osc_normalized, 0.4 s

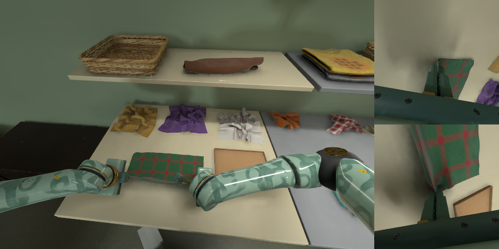R 363 -27 851, 42 1 -91, 91 1 42, 2. L 367 273 849, 43 0 -90, 90 1 43, 2. Base. Head 6 46. Camera 136 8 1406, 69 7 -72, 10 -100 0

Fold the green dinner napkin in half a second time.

[-0.090, -0.002, -0.060, 0.002, -0.035, 0.000, 0.90, -0.091, 0.002, -0.061, 0.006, -0.033, -0.001, 0.99, 0.000, 0.000, 0.000, 0.000, 0.000]
